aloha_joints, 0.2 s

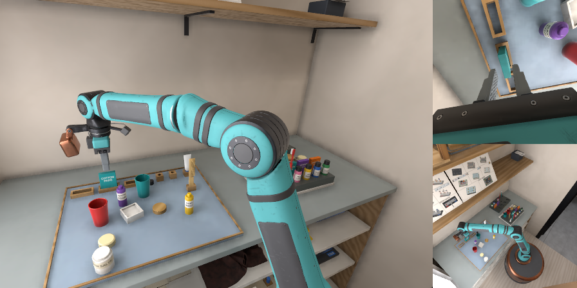R joints -34 20 77 0 83 -54, 725 439 118, 0 0 -100, -100 4 0, 28. Camera -88 405 557, 81 -41 -42, -43 -90 5
[-0.586, 0.341, 1.345, -0.005, 1.450, -0.946, 0.26]

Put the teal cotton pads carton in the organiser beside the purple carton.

[-0.587, 0.344, 1.350, -0.001, 1.440, -0.945, 0.26]
